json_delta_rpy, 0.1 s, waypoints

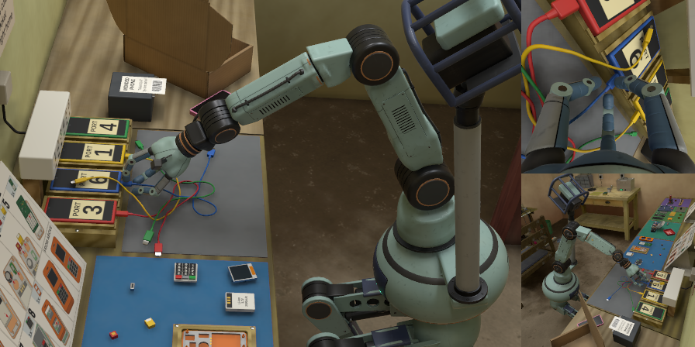R 659 53 49, 71 0 -70, 35 -87 35, 24, tips 0 -20 147, 17 10 147, -18 10 146. Base. Camera 555 1529 1227, -9 -79 -61, -99 5 9

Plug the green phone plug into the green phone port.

{"arm": {"position": {"x": -1.6, "y": -1.2, "z": 4.9}, "rotation": {"roll": -0.1, "pitch": 0.2, "yaw": 0.1}, "thumb": {"thumb_x": 0.0, "thumb_y": 0.8, "thumb_z": -0.3}, "index": {"index_x": 0.5, "index_y": 0.5, "index_z": 0.1}, "middle": {"middle_x": 0.4, "middle_y": -0.9, "middle_z": 0.4}}, "base": {"forward": -0.3, "left": -0.1, "turn_left": 0.0}}
